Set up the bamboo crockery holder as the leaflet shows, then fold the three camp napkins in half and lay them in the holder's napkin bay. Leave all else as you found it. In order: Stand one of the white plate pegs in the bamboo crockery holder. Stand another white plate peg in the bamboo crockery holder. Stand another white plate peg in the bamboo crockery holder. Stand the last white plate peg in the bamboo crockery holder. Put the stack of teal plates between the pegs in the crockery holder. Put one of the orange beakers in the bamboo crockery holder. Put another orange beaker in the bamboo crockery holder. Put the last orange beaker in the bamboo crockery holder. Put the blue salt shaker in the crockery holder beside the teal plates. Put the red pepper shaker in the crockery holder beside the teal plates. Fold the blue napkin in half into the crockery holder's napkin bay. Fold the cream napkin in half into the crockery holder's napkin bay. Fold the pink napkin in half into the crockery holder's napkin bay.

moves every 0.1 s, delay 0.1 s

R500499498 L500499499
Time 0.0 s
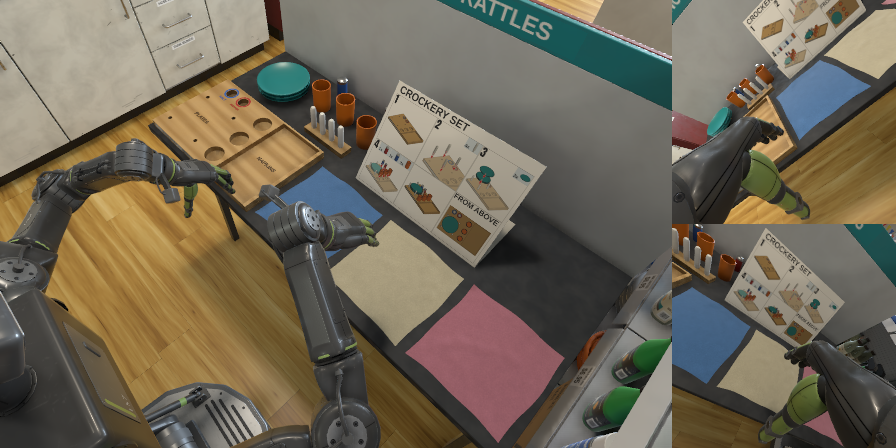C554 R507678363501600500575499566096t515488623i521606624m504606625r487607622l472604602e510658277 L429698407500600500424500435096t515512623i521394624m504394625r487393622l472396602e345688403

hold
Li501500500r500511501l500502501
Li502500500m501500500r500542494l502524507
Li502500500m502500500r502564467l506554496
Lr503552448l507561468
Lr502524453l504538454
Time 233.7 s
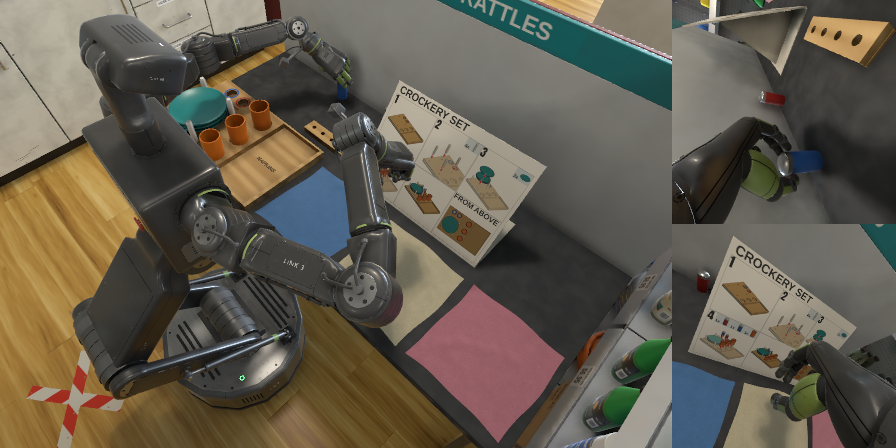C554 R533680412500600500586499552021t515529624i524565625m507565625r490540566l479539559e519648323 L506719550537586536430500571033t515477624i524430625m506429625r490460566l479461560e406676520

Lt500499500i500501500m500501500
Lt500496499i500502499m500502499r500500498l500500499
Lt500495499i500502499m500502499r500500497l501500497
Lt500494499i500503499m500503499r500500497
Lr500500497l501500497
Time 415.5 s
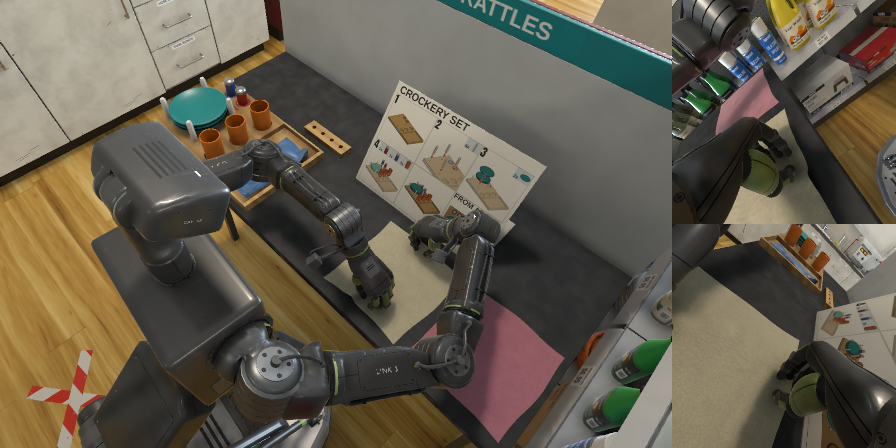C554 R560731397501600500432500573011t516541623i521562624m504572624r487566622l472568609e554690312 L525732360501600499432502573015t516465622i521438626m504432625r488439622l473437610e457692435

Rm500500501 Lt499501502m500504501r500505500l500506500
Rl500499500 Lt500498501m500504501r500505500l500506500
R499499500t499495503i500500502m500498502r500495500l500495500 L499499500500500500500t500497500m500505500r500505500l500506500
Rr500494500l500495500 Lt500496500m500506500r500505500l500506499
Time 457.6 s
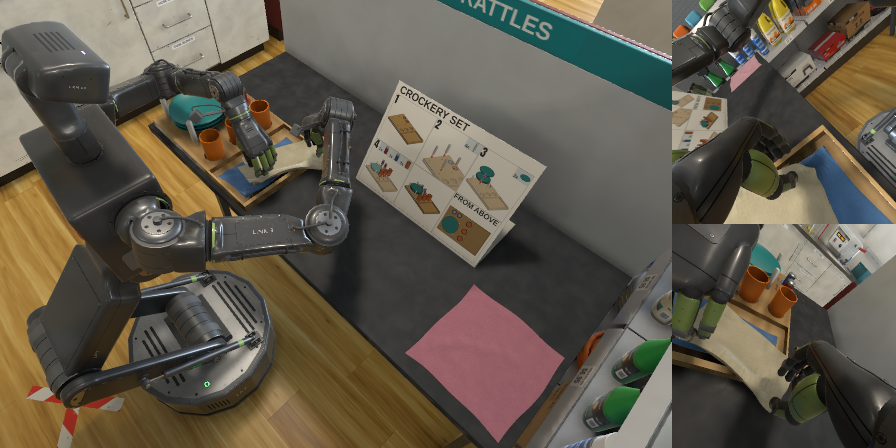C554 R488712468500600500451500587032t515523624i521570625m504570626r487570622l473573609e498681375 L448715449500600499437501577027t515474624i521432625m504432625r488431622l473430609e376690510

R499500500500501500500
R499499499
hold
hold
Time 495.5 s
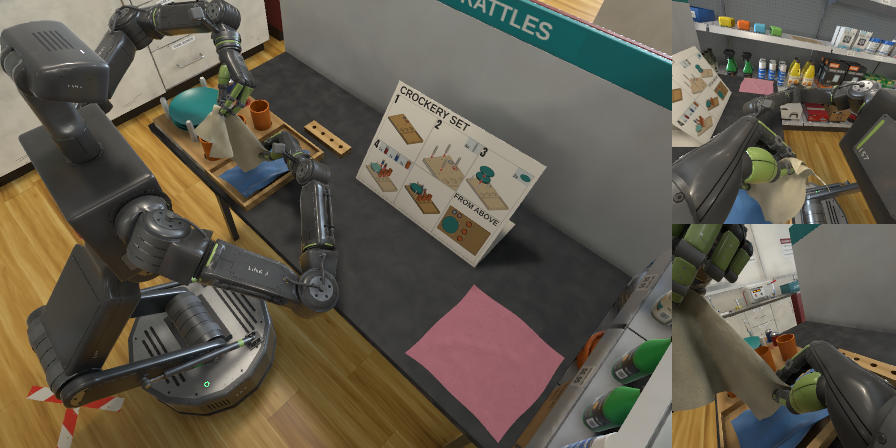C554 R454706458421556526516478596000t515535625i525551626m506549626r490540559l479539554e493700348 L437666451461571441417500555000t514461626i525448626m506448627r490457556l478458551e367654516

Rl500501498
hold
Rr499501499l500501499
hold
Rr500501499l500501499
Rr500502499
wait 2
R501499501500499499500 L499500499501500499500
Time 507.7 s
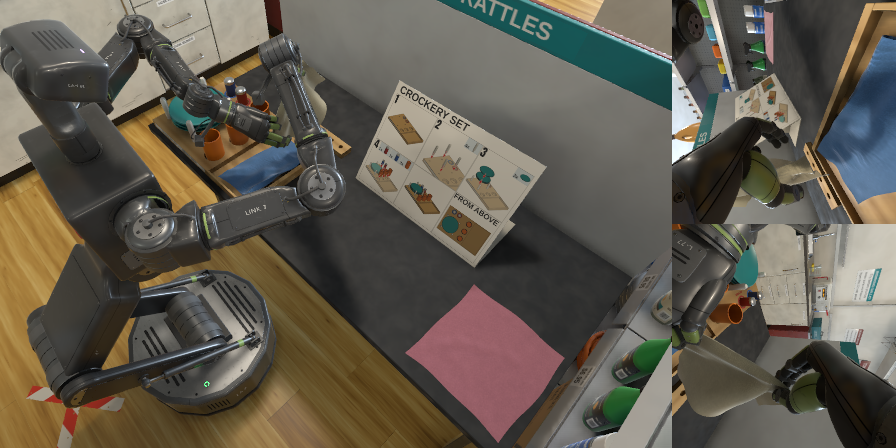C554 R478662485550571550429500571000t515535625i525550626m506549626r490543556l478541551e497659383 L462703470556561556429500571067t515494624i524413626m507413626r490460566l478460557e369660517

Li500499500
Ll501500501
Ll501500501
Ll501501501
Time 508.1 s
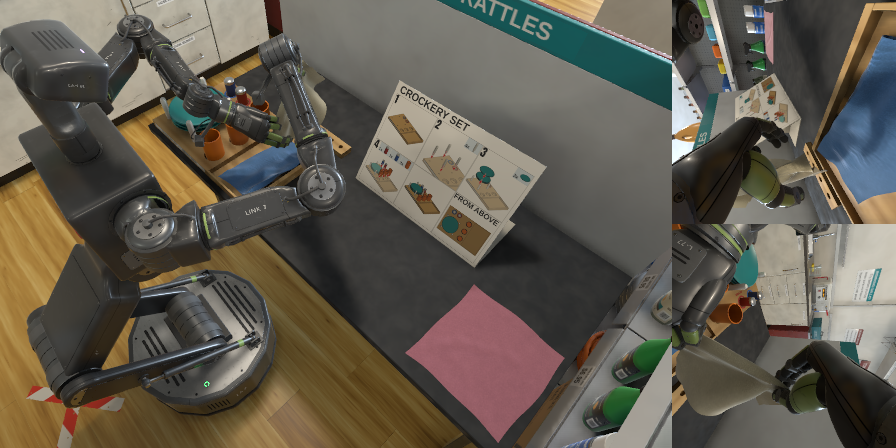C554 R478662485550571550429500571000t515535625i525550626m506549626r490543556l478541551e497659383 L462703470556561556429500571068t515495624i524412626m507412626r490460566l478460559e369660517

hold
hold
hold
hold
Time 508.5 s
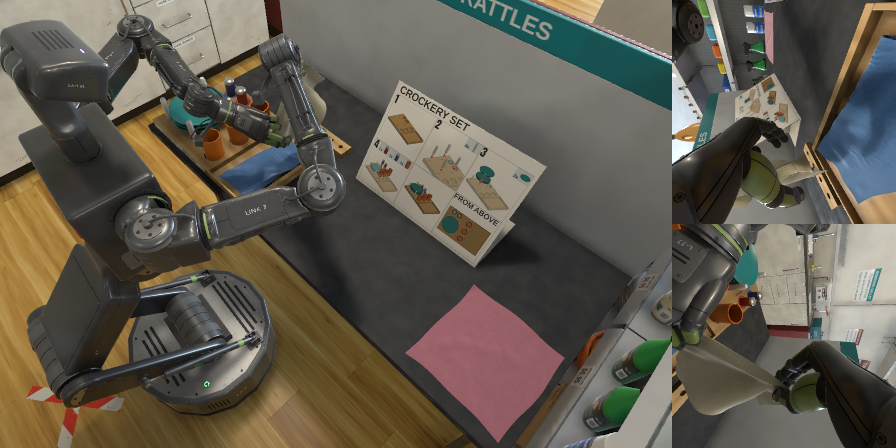C554 R478662485550571550429500571000t515535625i525550626m506549626r490543556l478541551e497659383 L462703470556561556429500571068t515495624i524412626m507412626r490460566l479461559e369660517

hold
hold
hold
hold
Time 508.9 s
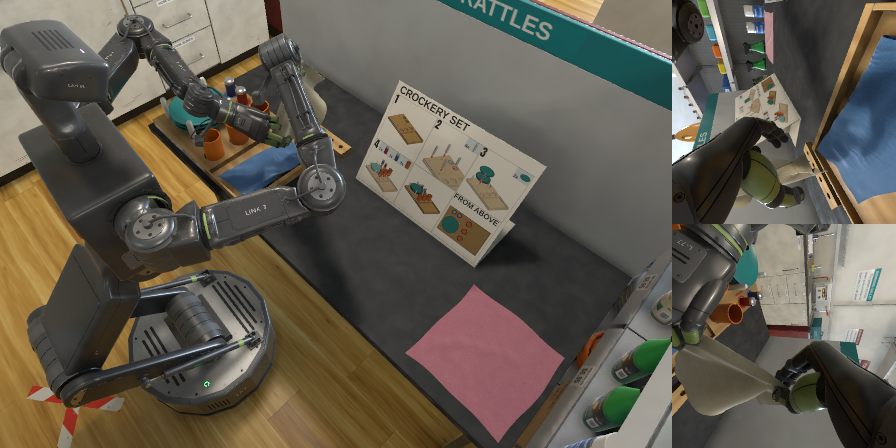C554 R478662485550571550429500571000t515535625i525550626m506549626r490543556l478541551e497659383 L462703470556561556429500571068t515495624i524412626m507412626r490460566l479461559e369660517

hold
hold
L500499500500499501500
L500500500501497501500
L501500499502495502500
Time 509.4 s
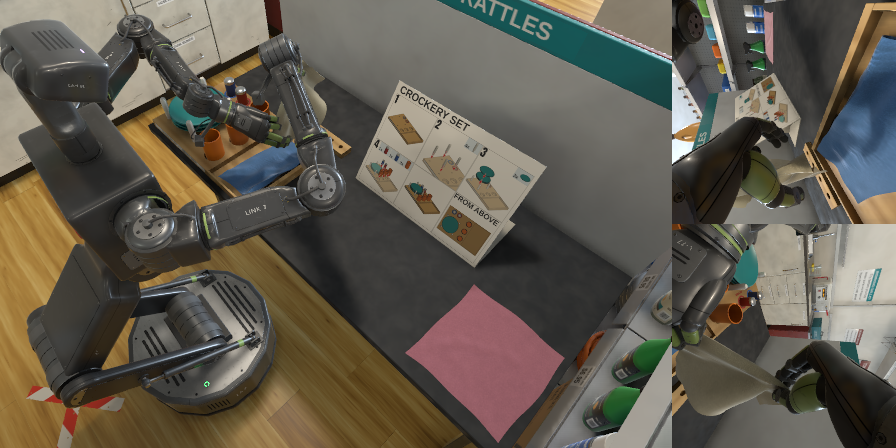C554 R478662485550571550429500571000t515535625i525550626m506549626r490543556l478541551e497659383 L463703470555562557428499570068t515495624i524412626m507412626r490460566l479461559e370660516

L501500499503494502500
R500499499 L502500500504492503500e519492493
L502501500505490504500
L502500499505490504500
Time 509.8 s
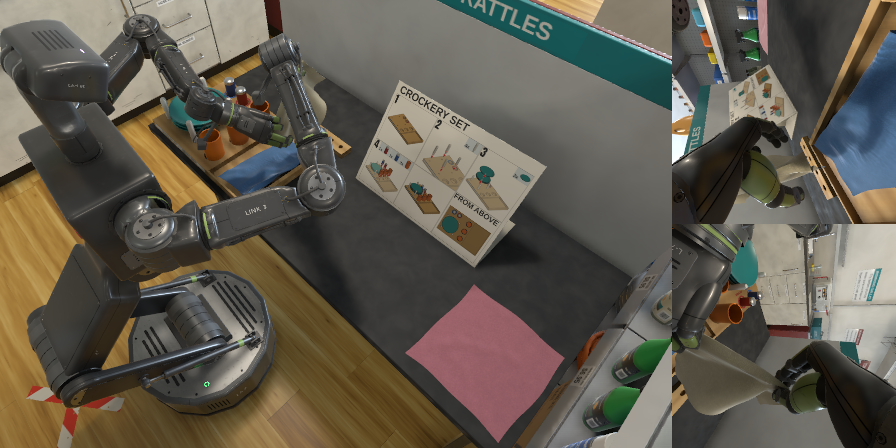C554 R478662485550571550429500571000t515535625i525550626m506549626r490543556l478541551e497659383 L463703471548561563423495563068t515495624i524412626m507412626r490460566l479461559e375658515

L502500500505490504500
L502500501505490504500
L502501500505490504500
L502501500504490504500
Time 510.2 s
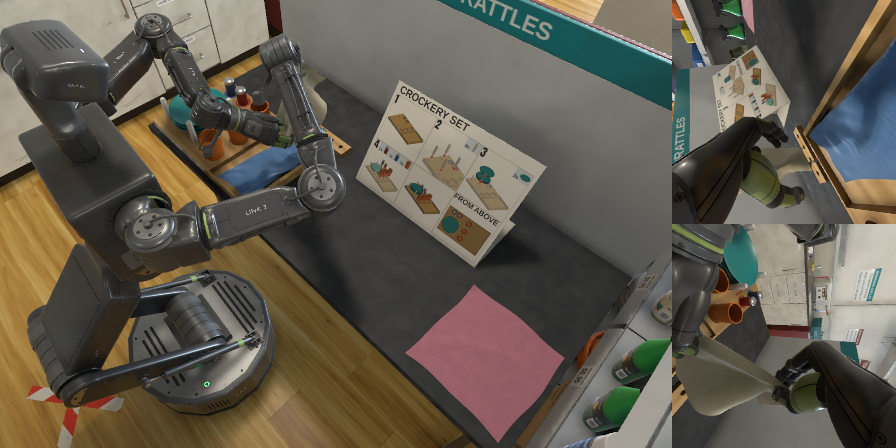C554 R478662485550571550429500571000t515535625i525550626m506549626r490543556l478541551e497659383 L464704471534559574415486550068t515495624i524412626m507412626r490460566l479461559e385656510

L502501500504490504500
L501500500504491503500
L501500500504493502500
L501500500503495502500
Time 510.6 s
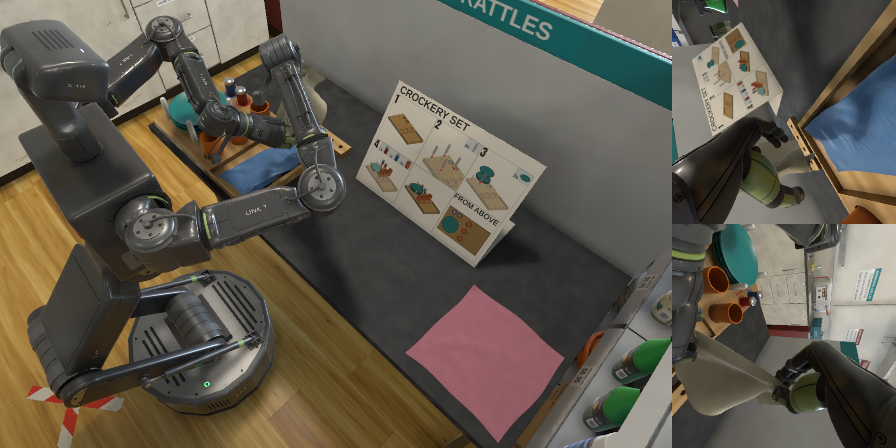C554 R478662485550571550429500571000t515535625i525550626m506549626r490543556l478541551e497659383 L464704472518555581409478535068t515495624i524412626m507412626r490460566l479461559e395655504

L500500501502496502500
hold
hold
Lt500495500i500504500m500505500
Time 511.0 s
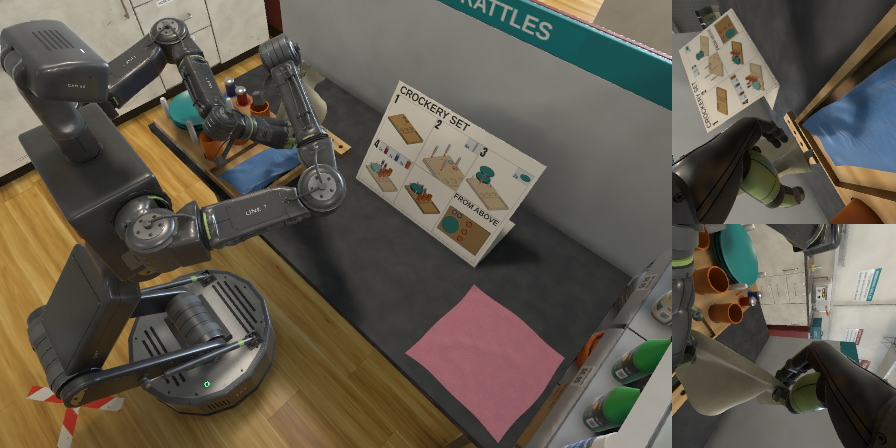C554 R478662485550571550429500571000t515535625i525550626m506549626r490543556l478541551e497659383 L464705472513553584408475530068t515495624i524412626m507412626r490460566l479461559e397654503

hold
Lt500495500i500504500m500505500
Lt500495500i500504500m500505500
Lt500495500i500504500m500505500
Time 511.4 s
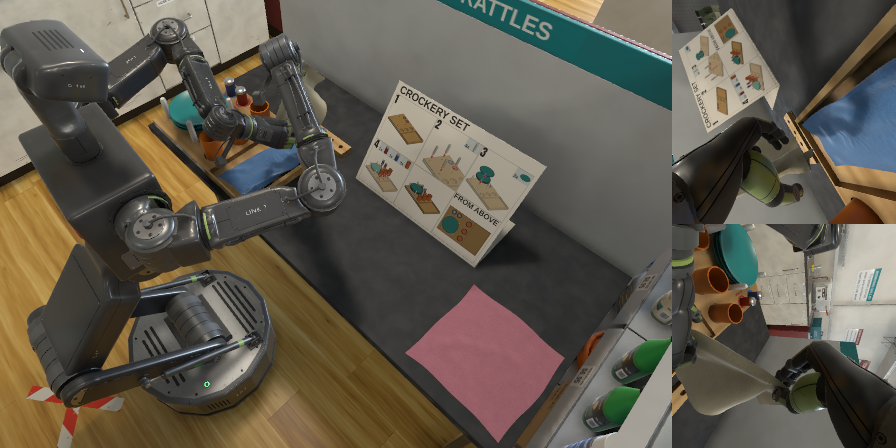C554 R478662485550571550429500571000t515535625i525550626m506549626r490543556l478541551e497659383 L464705473513553583408475530059t515490624i524416626m507417626r490460566l479461559e397654503

Li500505500m500506500
Lt500496500i500505500m500506500
Lt500496500i500505500m500506500
Lt500496500i500505500m500506500
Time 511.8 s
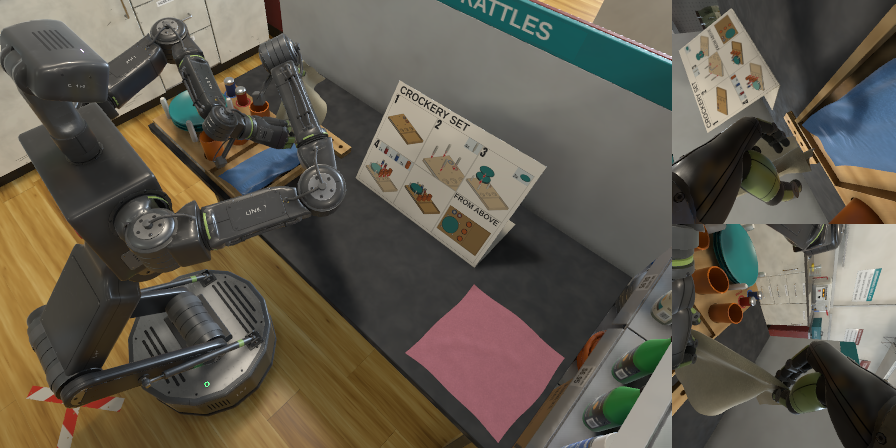C554 R478662485550571550429500571000t515535625i525550626m506549626r490543556l478541551e497659383 L464705472513553583408475531047t515485624i524422626m507425626r490460566l479461559e397654503

Lt500496500i500505500m500506500
Lt499496500i500506500m500506500
Lt499496500i500506500m500506500
Lt500496500i500506500m500506500
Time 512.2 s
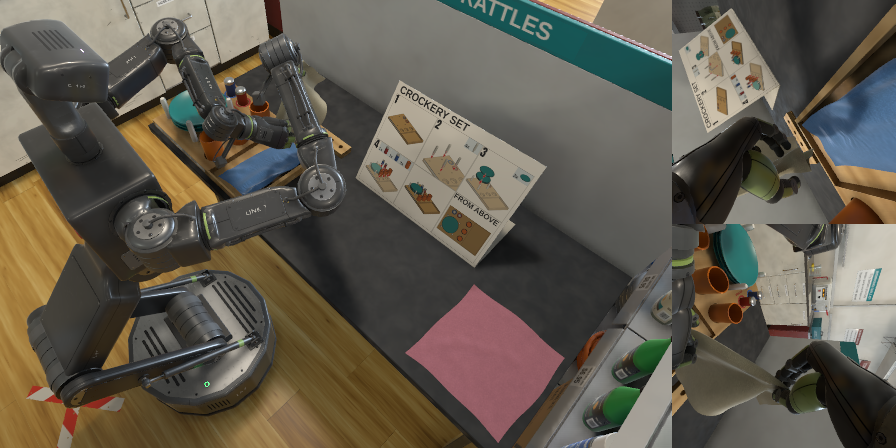C554 R478662485550571550429500571000t515535625i525550626m506549626r490543556l478541551e497659383 L464705473513553583408475531035t515480624i524429626m506432626r490460566l479461559e397654503

Lt500496500i500506500m500506500
Lt500495500i500506500m500506500
Lt500495500i500506500m500506500
Lt500495500i500506500m500506500
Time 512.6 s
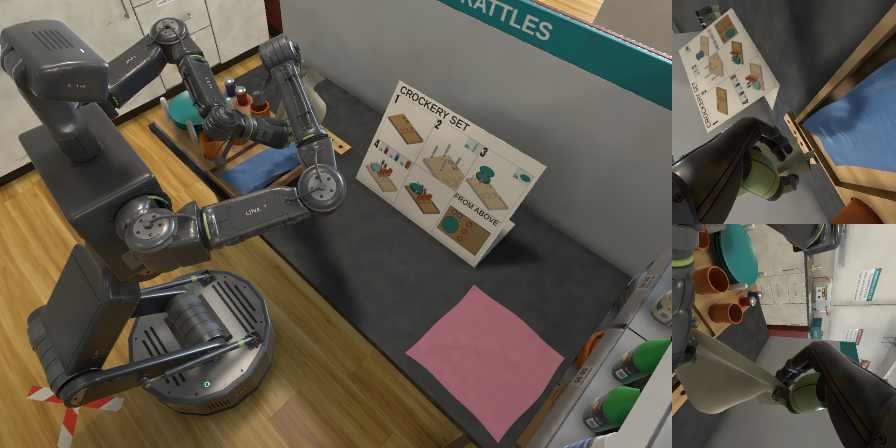C554 R478662485550571550429500571000t515535625i525550626m506549626r490543556l478541551e497659383 L464705473513553583408475530023t515475624i524436626m506440626r490460566l479461559e397654503

Lt500495500i500506500m500506500
Lt500495500i500506500m500506500
Lt500495500i500506500m500506500
Lt500495500i500507499m500507499
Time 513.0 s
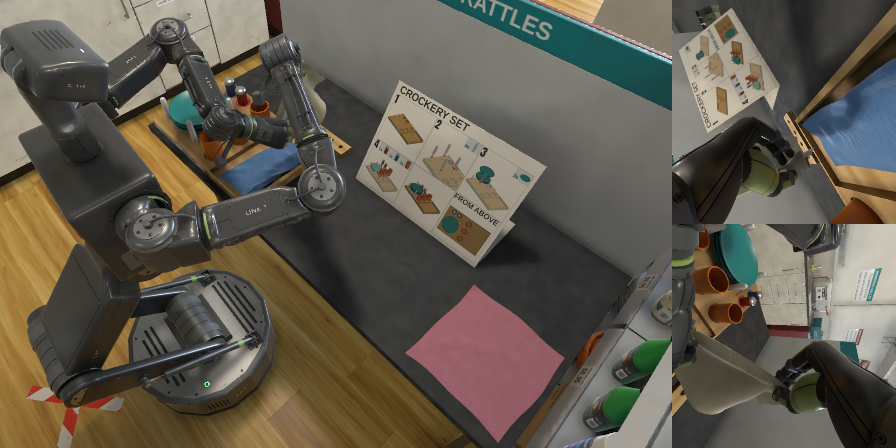C554 R478662485550571550429500571000t515535625i525550626m506549626r490543556l478541551e497659383 L464705473513553583408475531010t515469625i524443626m507447626r490460566l479461559e397654503

Lt500495500i500507499m500506499
Lt500494500i500506499
Lt500494500i500505500
Lt500493499
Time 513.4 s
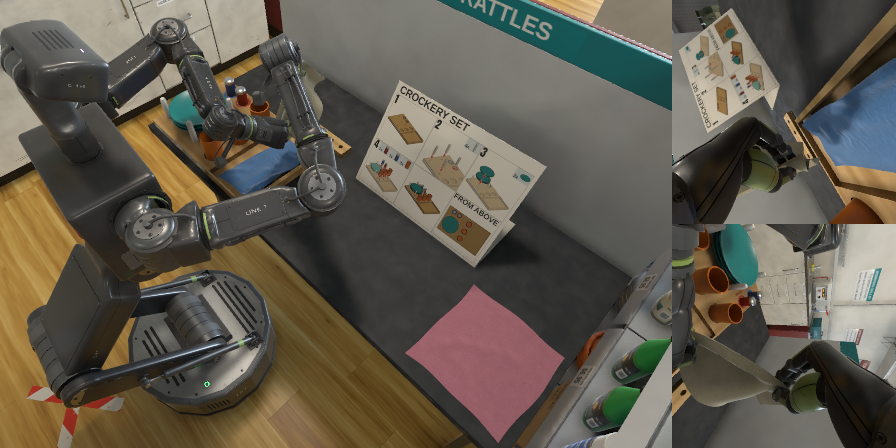C554 R478662485550571550429500571000t515535625i525550626m506549626r490543556l478541551e497659383 L464705473513553583408475531000t515466625i524450625m507452626r490460566l479461559e397654503

Lt500494498i499502499m499503498
Lt500488496i498504498m499506497r500500499l500500499
Lt501484495i498505498m499508496r500500497l501500497
hold
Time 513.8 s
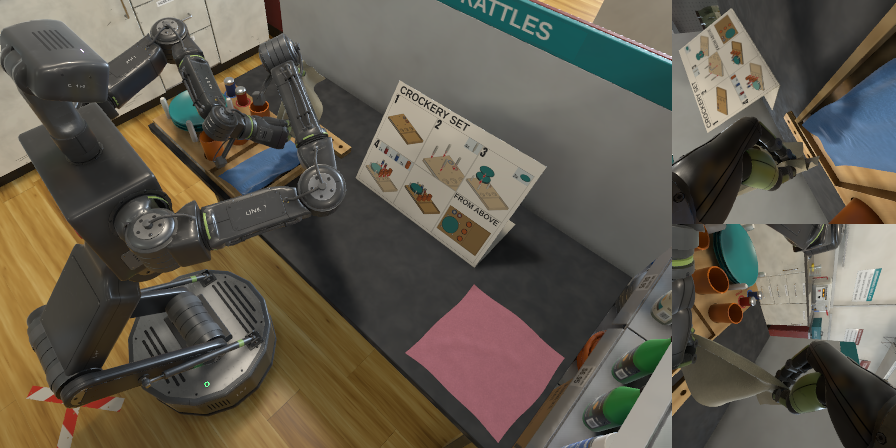C554 R478662485550571550429500571000t515535625i525550626m506549626r490543556l478541551e497659383 L464705473513553583408475531000t515466625i524453625m507451626r490460566l479461559e397654503

Lr500500497
Lr500500497l501500498
Ll500500498
Lr500500497l500500498
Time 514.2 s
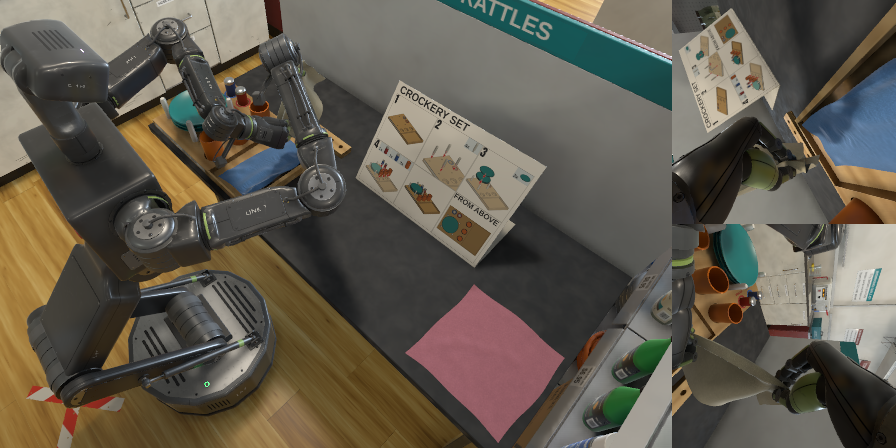C554 R478662485550571550429500571000t515535625i525550626m506549626r490543556l478541551e497659383 L464705473513553583408475531000t515466625i524453625m508451626r490460562l479461556e397654503

Lr500500497l500500498
Ll500499498
Lr500499497l500499498
Ll500499498
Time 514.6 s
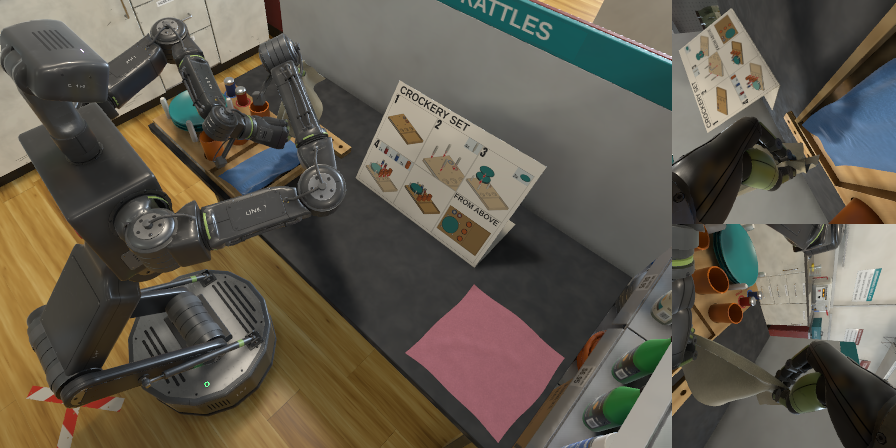C554 R478662485550571550429500571000t515535625i525550626m506549626r490543556l478541551e497659383 L464705473513553583408475531000t515466625i524453625m508451626r490460558l478460553e397654503

hold
Lr500499499l500499499
hold
Lr500498499l500499499
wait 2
R499499500500500501500 L498498498499500500500
R499500501499500502500 L496497497497501501500
R499501503497500503500 L494496497495501501500
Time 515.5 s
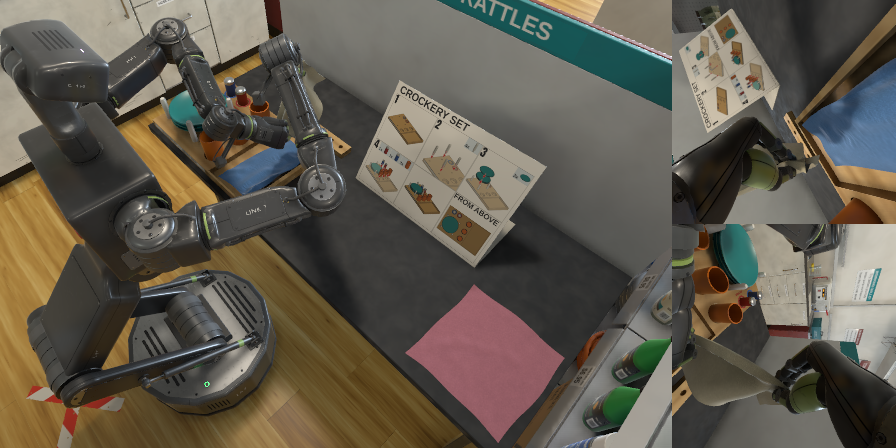C554 R478662485549571550429500571000t515535625i525550626m506549626r490543556l478541551e497659384 L464705472513554583408475531000t515466625i524453625m508451626r490458556l478458551e396654503

R499502504496500503500 L493495496494502502500
R500503505496500504500 L491495494492503503500
R500503505495500505500 L489494494491503503500
R500504505494500506500 L489494493490503503500
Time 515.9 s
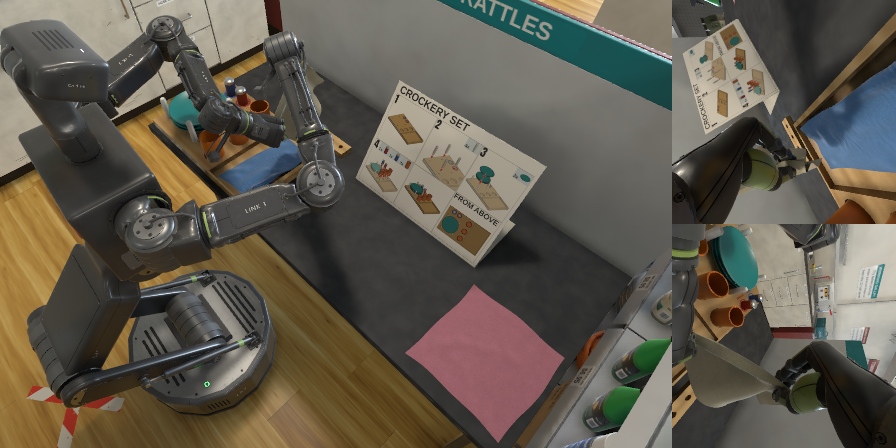C554 R478663487546576546429500571000t515535625i525550626m506549626r490543556l478541551e496658386 L462703470514562578410475536000t515466625i524453625m508451626r490458556l478458551e393654505

R500504504494500506500 L489493493490503503500e486496508
R499506504495500506500e497497506 L489493494490503503500
R498506503495500506500e497498506 L489493493490503503500
R498506503495500506500 L489494493490503504500
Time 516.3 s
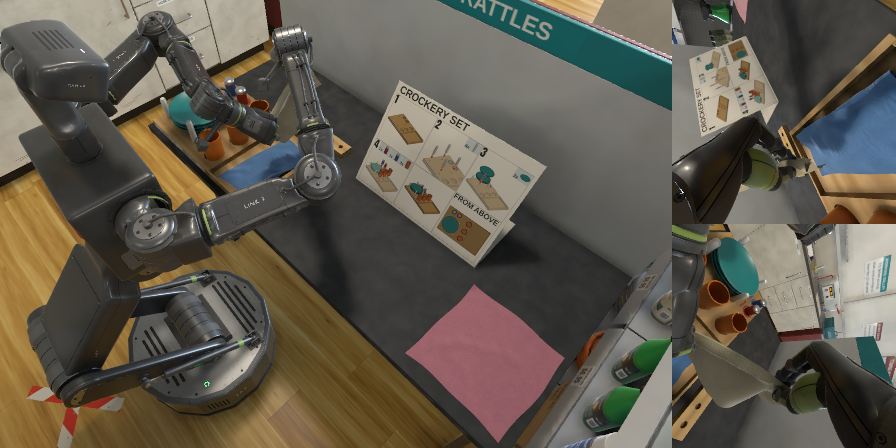C554 R478666489539583539429500571000t515535625i525550626m506549626r490543556l478541551e494657390 L457701467514573567413477543000t515466625i524453625m508451626r490458556l478458551e387653509

R498508503494500506500 L489494493490503504500
R498509503494500505500 L490494494490503503500
R497509502495500505500 L490494494490503503500
R497509501495500506500 L489494493490503504500
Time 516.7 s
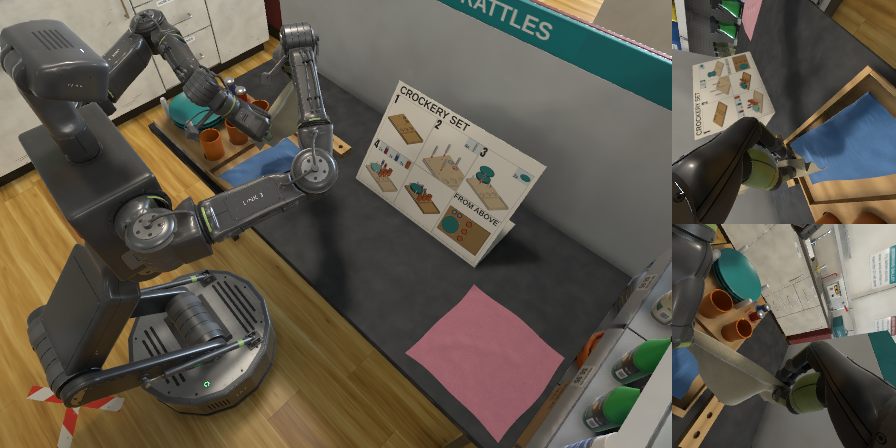C554 R477670491531590531429500571000t515535625i525550626m506549626r490543556l478541551e492658394 L452699464513584553417480551000t515466625i524453625m508451626r490458556l478458551e380654512

R497509501494500506500 L489494493490503504500
R496510501494500506500 L490494493490503503500
R495511500495500506500 L490494493490503503500
R495511499495500505500 L489494493490503504500
